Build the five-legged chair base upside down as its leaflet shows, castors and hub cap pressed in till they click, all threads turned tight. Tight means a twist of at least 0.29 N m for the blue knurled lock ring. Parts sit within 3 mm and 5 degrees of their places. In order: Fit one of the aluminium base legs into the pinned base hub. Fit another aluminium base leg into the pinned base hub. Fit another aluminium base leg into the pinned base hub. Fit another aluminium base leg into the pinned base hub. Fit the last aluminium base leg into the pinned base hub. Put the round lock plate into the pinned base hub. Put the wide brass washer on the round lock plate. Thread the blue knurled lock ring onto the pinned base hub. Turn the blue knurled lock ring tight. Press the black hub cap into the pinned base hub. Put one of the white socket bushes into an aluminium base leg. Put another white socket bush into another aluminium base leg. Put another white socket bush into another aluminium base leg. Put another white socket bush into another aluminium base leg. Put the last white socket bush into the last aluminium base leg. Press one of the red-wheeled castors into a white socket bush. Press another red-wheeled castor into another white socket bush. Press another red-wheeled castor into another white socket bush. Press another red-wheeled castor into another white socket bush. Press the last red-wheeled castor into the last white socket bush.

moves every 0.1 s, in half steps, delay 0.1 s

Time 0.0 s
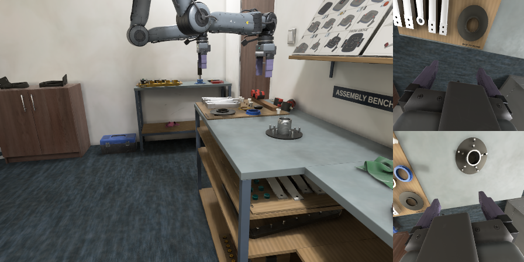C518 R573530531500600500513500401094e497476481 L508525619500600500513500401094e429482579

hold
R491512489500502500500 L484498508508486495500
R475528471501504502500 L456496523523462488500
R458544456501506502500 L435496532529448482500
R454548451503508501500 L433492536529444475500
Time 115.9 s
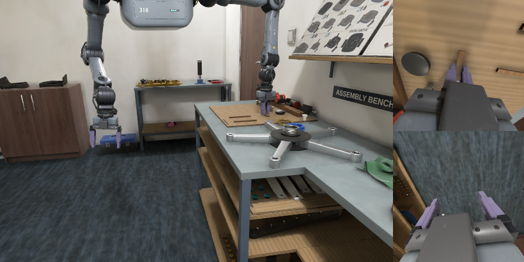C518 R398598506490599493401490491094e369503583 L593590593500600500401500487016e599445602

L473500550
L472500549
L472500549
L472500549
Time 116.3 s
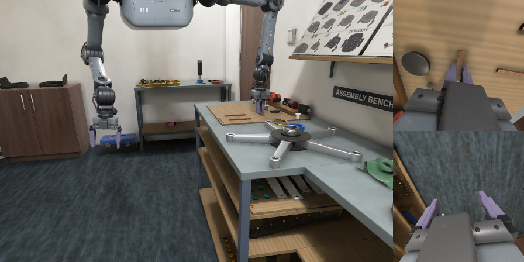C518 R398598506490599493401490491094e369503583 L588590603501600499401501488016e598445604

L472500549
L472500549
L472500549
L472500549
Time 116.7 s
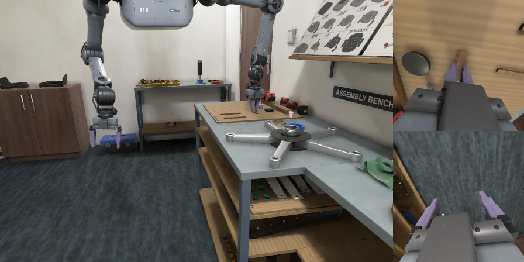C518 R398598506490599493401490491094e369503583 L583590612501600498401501488016e598446604

L472500549
L473500548
L474500545
L475500542
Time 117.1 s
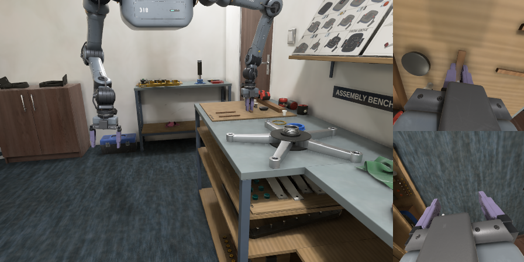C518 R398598506490599493401490491094e369503583 L577590622501600498401500488016e597449605

L480500536
L487500527
L492500514
hold
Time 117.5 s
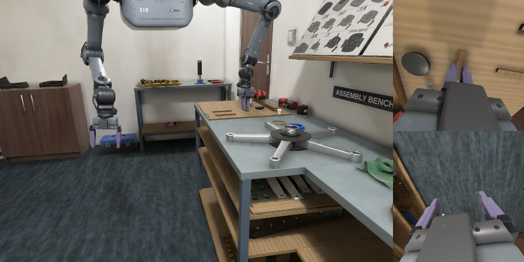C518 R398598506490599493401490491094e369503583 L573590629500600498401500488016e596452606

hold
L498500504503500501520
hold
hold
hold
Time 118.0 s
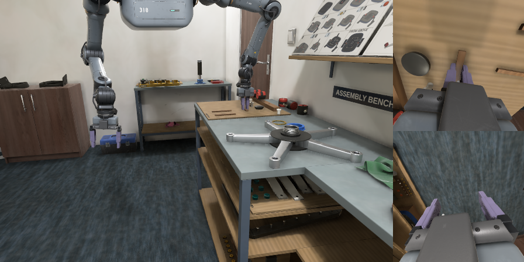C518 R398598506490599493401490491094e369503583 L573590629500600499401500488021e596452606

hold
L502500496
L502486496
L502462496500502500500
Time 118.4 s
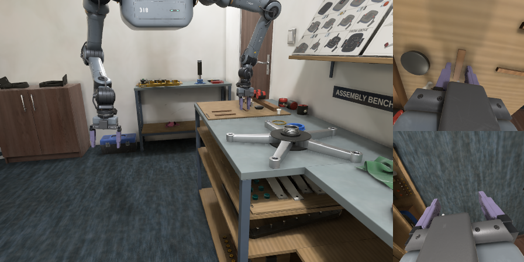C518 R398598506490599493401490491094e369503583 L573590629500600500401500488036e596452606

L510442479500520496500
L521434447498552489500
L530442420496574486497e500424504
L534458408498584482500e496440509
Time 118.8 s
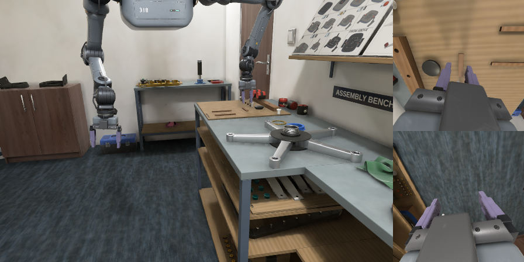C518 R398598506490599493401490491094e369503583 L576577621505600498401505514036e598440606

L537476401502590480500
L539490397503592479500
L541498393507590477487
L539500394510590475500
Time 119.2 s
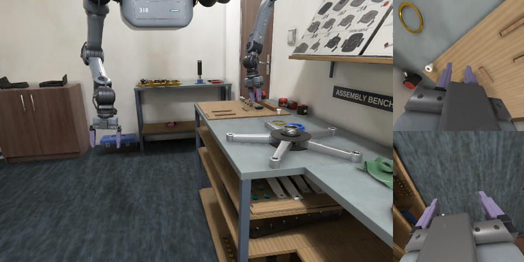C518 R398598506490599493401490491094e369504583 L584572599517598492435518574026e597431607

L539506394512590474495
L539516394513588473500
L539528397517584470500
L534540405518578472500
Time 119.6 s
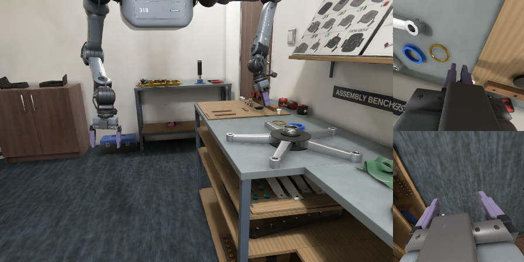C518 R398598506490599493401490491094e369504583 L594574575530594485500515599015e598436605

L528540421516564476500
L520534445513544483500
L512522471508526490500
L505510490
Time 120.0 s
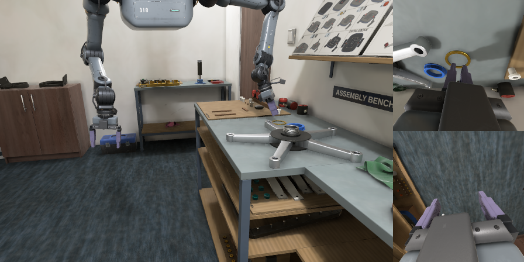C518 R398598506490599493401490491094e369504583 L599583560537591481543501590015e599449600

hold
hold
hold
L508518497
L516536495
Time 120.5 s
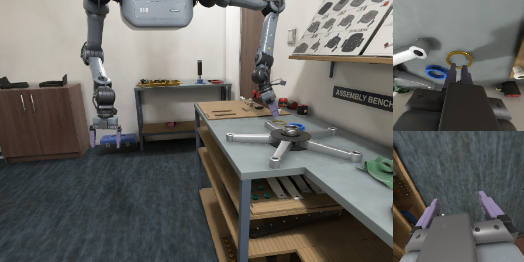C518 R398598506490599493401490491094e369504583 L600583559537591481545500589015e599450600

L515536493
L511526495
L497516502
L484506508
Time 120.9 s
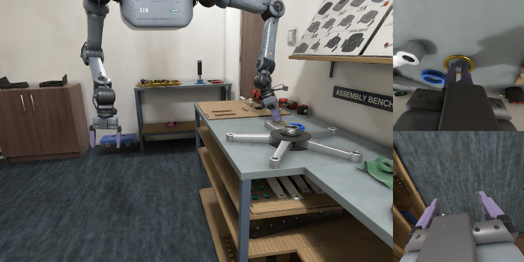C518 R398598506490599493401490491094e369504583 L602590558537591481545500590015e598456597

L473502513
L467502516500500500500
L459502521
L453502523
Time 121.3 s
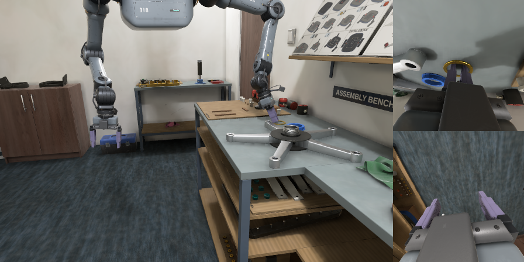C518 R398598506490599493401490491094e369504583 L598591560538591481545500590014e598457598

L450502525
L452502526
L451502524
L451502524
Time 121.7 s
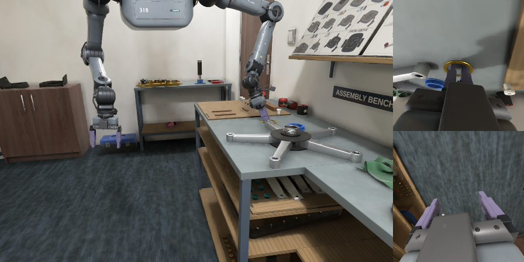C518 R398598506490599493401490491094e369504583 L588591565538590481544500590014e597459599

L455504522
L462502519
L475502513
L489502505
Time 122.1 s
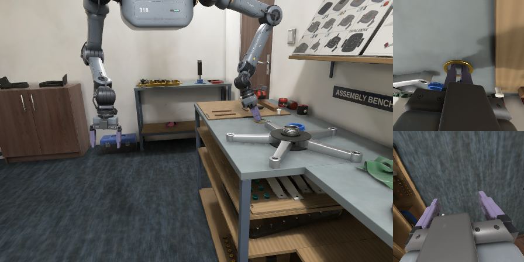C518 R398598506490599493401490491094e369504583 L579591570538591481544500590014e596463599

hold
hold
L498488501
L498474501501502502505
